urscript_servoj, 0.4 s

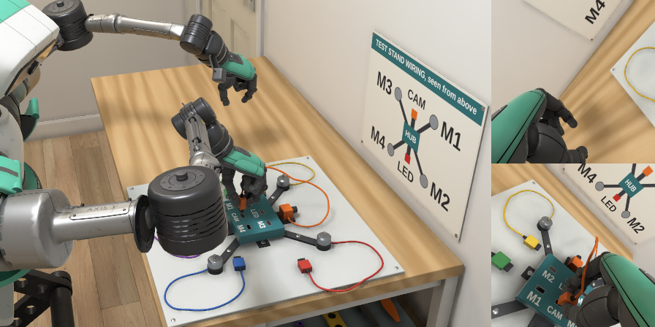R joints 111 25 -98 106 63 -80 82, 520 10 66, -6 -5 -100, 100 5 -6, 7, tips 14 34 124, 24 56 126, 7 58 125, -10 43 56, -22 42 51. L joints 121 56 -100 104 -119 83 -135, 592 286 152, -2 35 -94, -100 -6 0, 16, tips 14 -25 124, 15 -69 125, 6 -43 74, -10 -40 66, -22 -39 60. Torso joints 178. Base. Camera 211 -981 779, 26 82 -52, 95 -31 0
servoj([1.9425, 0.4318, -1.7140, 1.8527, 1.0988, -1.3958, 1.4249]) # right
rq_move(235) # right
set_thumb([0.014, 0.034, 0.124]) # right
set_index([0.024, 0.056, 0.126]) # right
set_middle([0.007, 0.058, 0.125]) # right
set_ring([-0.010, 0.043, 0.056]) # right
set_little([-0.022, 0.042, 0.051]) # right
servoj([2.1119, 0.9791, -1.7443, 1.8157, -2.0693, 1.4472, -2.3530]) # left
rq_move(212) # left
set_thumb([0.014, -0.025, 0.124]) # left
set_index([0.015, -0.069, 0.125]) # left
set_middle([0.006, -0.043, 0.074]) # left
set_ring([-0.010, -0.040, 0.066]) # left
set_little([-0.022, -0.039, 0.060]) # left
set_torso([0.178])
set_base([0.000, 0.000, 0.0000])

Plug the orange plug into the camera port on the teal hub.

servoj([1.9362, 0.4362, -1.7321, 1.8974, 1.0278, -1.4100, 1.5194]) # right
rq_move(255) # right
set_thumb([0.017, 0.055, 0.116]) # right
set_index([0.021, 0.044, 0.122]) # right
set_middle([0.006, 0.048, 0.121]) # right
set_little([-0.021, 0.041, 0.051]) # right
servoj([2.1127, 0.9803, -1.7451, 1.8197, -2.0725, 1.4475, -2.3519]) # left
rq_move(211) # left
set_index([0.015, -0.068, 0.125]) # left
set_middle([0.006, -0.044, 0.074]) # left
set_base([0.000, 0.000, -0.0004])
